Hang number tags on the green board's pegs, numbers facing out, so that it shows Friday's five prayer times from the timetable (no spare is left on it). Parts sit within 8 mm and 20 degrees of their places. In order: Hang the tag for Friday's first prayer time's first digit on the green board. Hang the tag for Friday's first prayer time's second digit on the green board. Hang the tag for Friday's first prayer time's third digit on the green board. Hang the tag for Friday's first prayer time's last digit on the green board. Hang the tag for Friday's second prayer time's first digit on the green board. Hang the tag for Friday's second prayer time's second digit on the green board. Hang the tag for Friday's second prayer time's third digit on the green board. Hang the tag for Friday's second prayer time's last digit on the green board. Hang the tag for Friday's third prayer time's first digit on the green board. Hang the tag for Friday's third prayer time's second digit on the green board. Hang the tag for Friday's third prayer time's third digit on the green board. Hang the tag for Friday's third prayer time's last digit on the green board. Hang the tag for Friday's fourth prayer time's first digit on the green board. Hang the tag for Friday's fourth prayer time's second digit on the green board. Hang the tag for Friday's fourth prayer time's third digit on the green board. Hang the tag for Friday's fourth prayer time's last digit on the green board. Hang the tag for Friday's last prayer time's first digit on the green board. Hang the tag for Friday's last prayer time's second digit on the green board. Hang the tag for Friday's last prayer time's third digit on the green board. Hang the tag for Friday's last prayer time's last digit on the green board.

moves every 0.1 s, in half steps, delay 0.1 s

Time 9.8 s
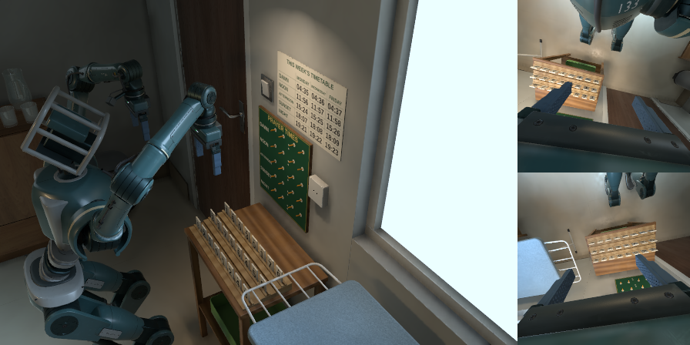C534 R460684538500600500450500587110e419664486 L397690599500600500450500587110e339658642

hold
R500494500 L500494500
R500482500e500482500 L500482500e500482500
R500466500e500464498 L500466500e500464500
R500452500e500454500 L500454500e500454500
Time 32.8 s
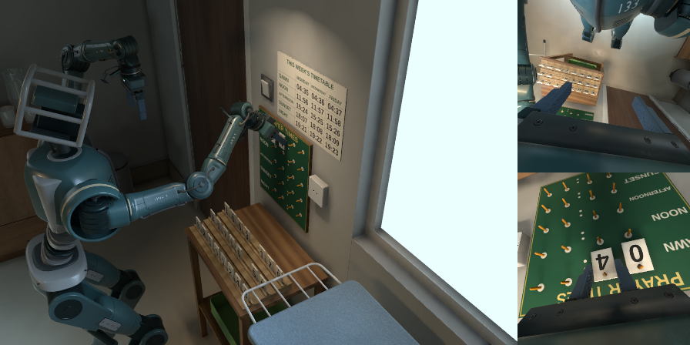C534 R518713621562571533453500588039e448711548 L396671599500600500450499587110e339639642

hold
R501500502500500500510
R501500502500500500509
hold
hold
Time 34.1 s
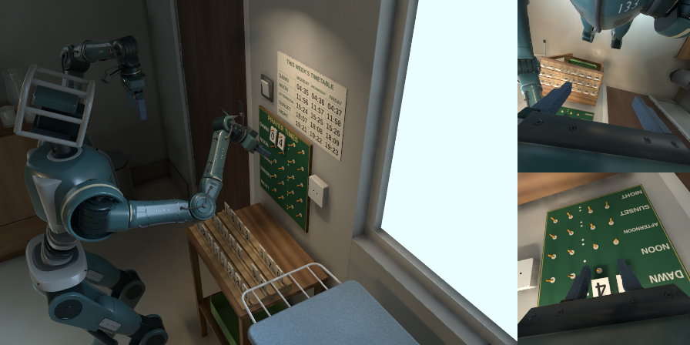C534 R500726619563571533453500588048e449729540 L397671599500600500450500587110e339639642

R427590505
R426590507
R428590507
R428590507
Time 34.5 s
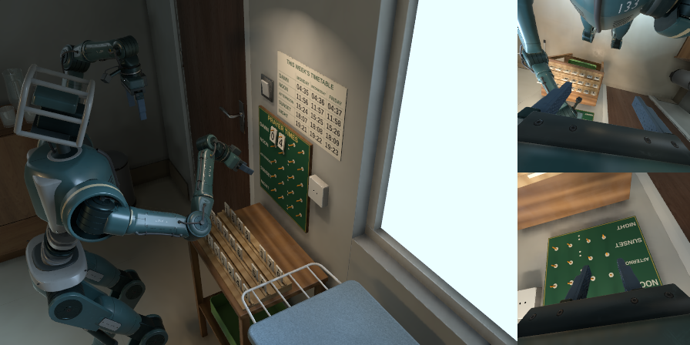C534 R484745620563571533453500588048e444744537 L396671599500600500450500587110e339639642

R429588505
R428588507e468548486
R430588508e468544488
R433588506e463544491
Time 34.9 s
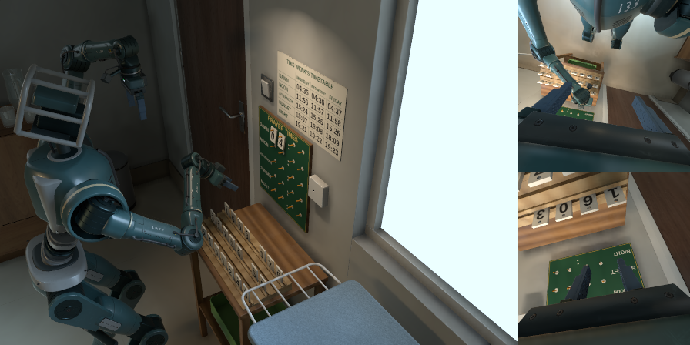C534 R469765621563571533453500588048e437756534 L396671599500600500450500587110e339639642

R431590506e459542492
R433590506e459540492
R443580506e464534495
R455562505e472524497
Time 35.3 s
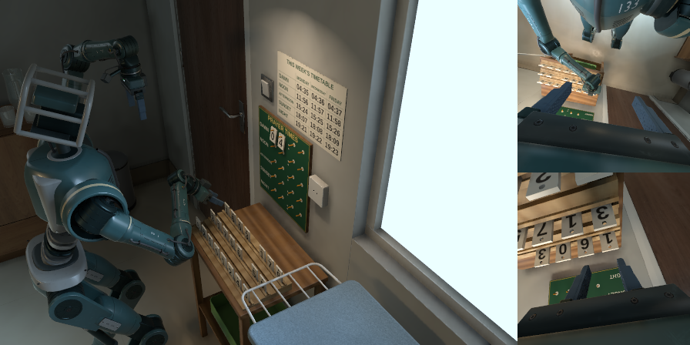C534 R454784622563571533453500588048e428765532 L396671599500600500450499587110e339639642

R475538502
R490516500
hold
hold
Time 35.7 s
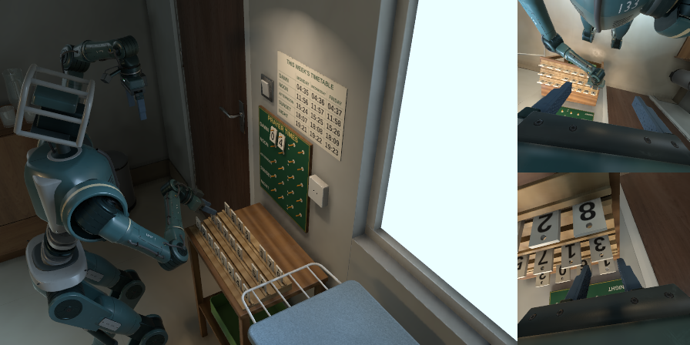C534 R448793623563571533453500588048e424768532 L396671599500600500450499587110e339639642

hold
R500520500
R500540498
R500544498
R500534500
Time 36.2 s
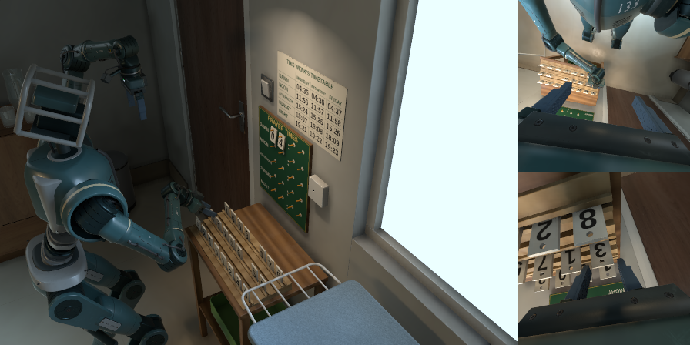C534 R448797623562571533453500588048e423769531 L396671599500600500450500587110e339639642

R500518500
hold
R500500500
hold
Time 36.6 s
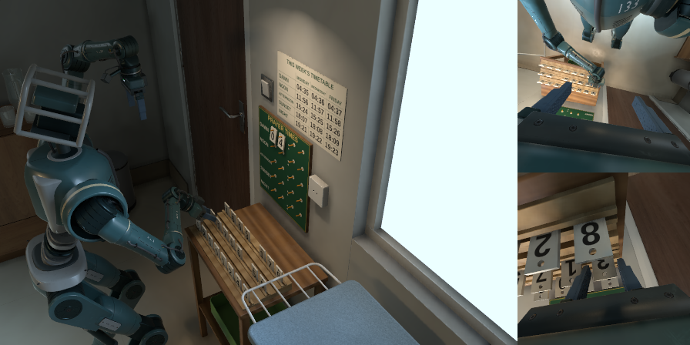C534 R448801623562571533453500588048e422770531 L396671599500600500450500587110e339639642

R500500500500500500482
hold
hold
hold
R500498500
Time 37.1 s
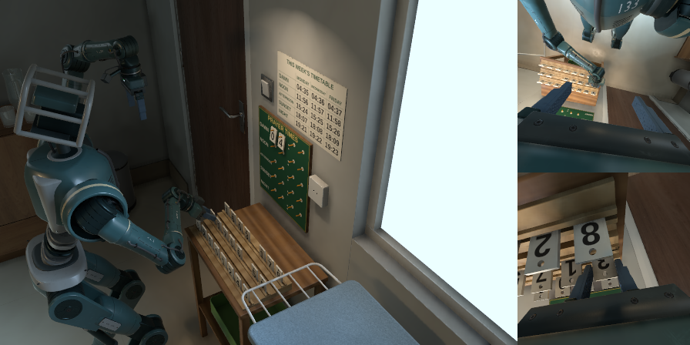C534 R448801623562571533453500588039e422770531 L396671599500600500450500587110e339639642

R500482500
R502460499
R509432496e523482506
R520412493e532474506
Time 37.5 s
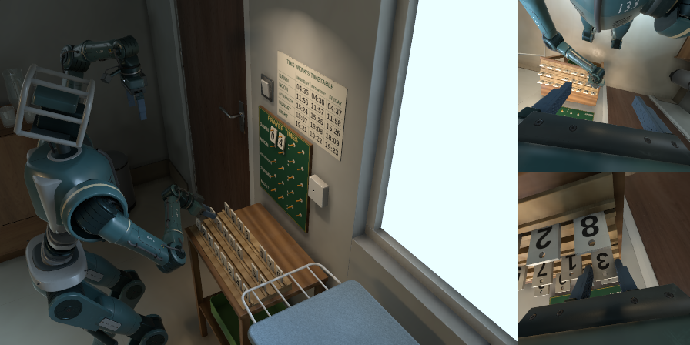C534 R448797623562571533453500588039e423770531 L396671599500600500450500587110e339639642

R536406488e536470505
R545410484e536468503
R552412482e537466501
R556414481e537464499
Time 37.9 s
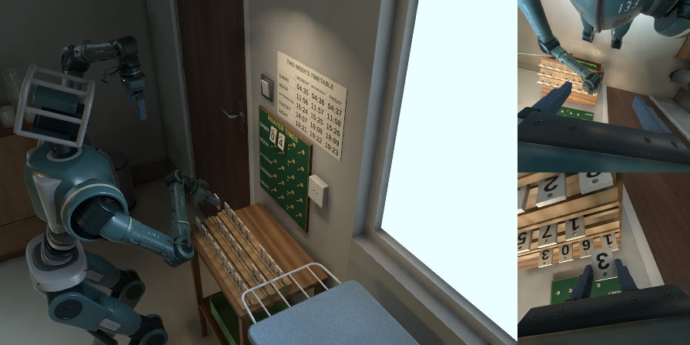C534 R455778620562571533453500588039e430763532 L396671599500600500450500587110e339639642

R561416480e537462499
R561420480e536462496
R565422479e534458496
R565424479e534456496
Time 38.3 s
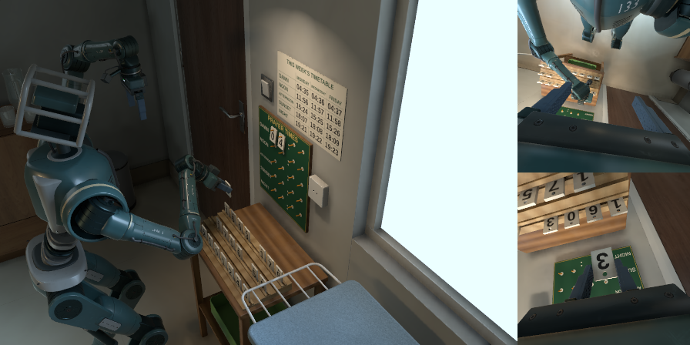C534 R467760616562571533453500588039e438755532 L396671599500600500450500587110e339639642

R567424479
R569424478
R569426478
R571428478
